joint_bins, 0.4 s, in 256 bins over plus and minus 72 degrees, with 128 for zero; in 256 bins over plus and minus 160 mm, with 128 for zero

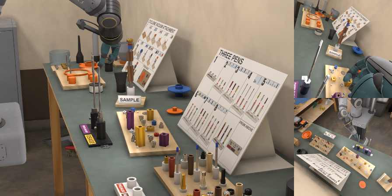R joints 38 20 53 112 34 39 -57, 435 193 1026, -24 23 -94, 64 76 3, 20, tips 14 17 91, 14 62 92, 5 37 62. Torso joints 578. Base. Camera 144 -1222 1339, 27 92 -28, 96 -29 -1

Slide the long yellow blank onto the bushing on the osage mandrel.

130 147 118 130 130 103 123 63 128 128 128 128 128 128 128 128 128 128 128 128 128
